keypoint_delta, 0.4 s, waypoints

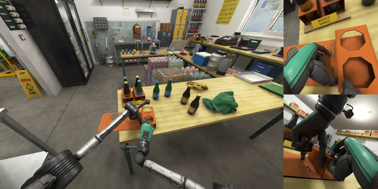R 23 543 391, 9 50 86, 25 -85 47, 0, tips 16 40 106, 19 57 104, 6 45 62, -10 43 56, -22 42 51. L -18 566 429, 32 94 -9, 40 -22 -89, 48, tips 11 -5 125, 16 -92 126, 6 -44 73, -10 -41 65, -21 -39 59. Base. Camera 593, 0 61 79, 100 0 0

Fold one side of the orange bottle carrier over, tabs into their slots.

R504502502499506496502498500t500497500i500504501m500500500r500500500l500500500 L500505501505495490497502504t505507500i499496500m500500500r500500501l500500501 B500500500
